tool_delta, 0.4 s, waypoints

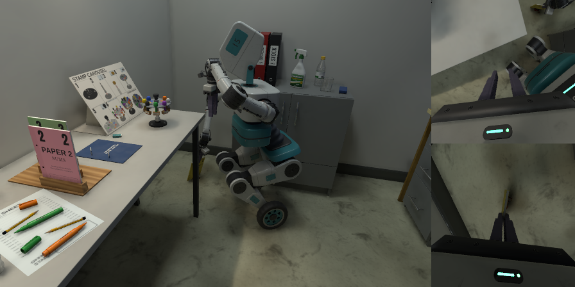R -117 1122 1930, -22 95 20, 69 30 -66, 5. L -4 511 1398, 0 100 1, 47 0 88, 32. Base. Camera 1313, 1 44 90, 100 -2 0

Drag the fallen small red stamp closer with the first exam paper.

R499584469492501503495 B500500500
